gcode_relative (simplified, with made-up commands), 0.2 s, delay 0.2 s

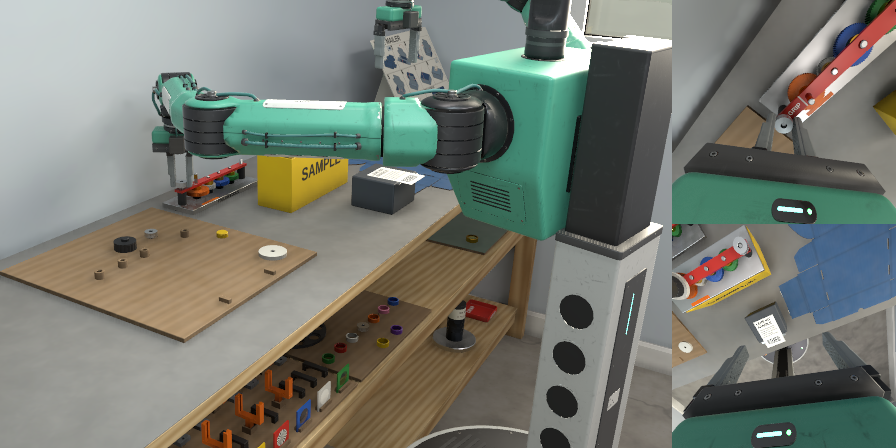R 489 -112 1184, 0 0 -100, 0 -100 0, 110. L 728 333 929, 1 -1 -100, -69 -73 0, 25. Base. Camera -630 1278 1496, 63 -68 -38, -72 -69 3

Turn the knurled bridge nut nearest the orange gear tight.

T2 G91 G1 X0.3 Y0.0 Z-0.3 A-0.1 B-0.2 C-23.1 S0.0
